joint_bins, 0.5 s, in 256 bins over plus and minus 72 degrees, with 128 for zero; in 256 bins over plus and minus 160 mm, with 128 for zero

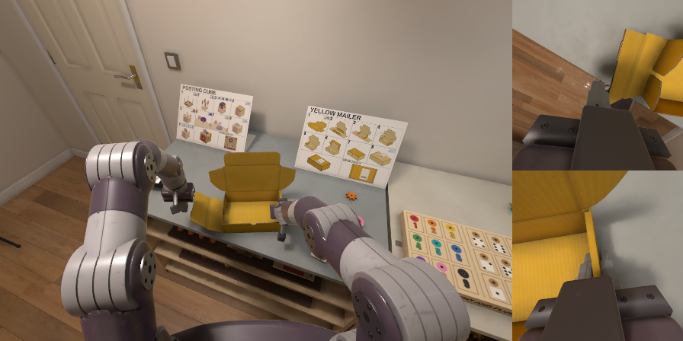R joints -14 17 86 41 -99 11 107, 570 -108 29, 63 -4 -78, 2 -100 7, 15. L joints 7 37 17 85 -3 35 -5, 526 255 107, 10 4 -99, 1 -100 -4, 0. Torso joints 695. Base. Camera 24 0 775, 72 -1 -69, -1 -100 0

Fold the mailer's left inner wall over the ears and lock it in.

128 128 128 128 128 128 128 32 121 130 130 128 126 124 138 41 128 128 128 128
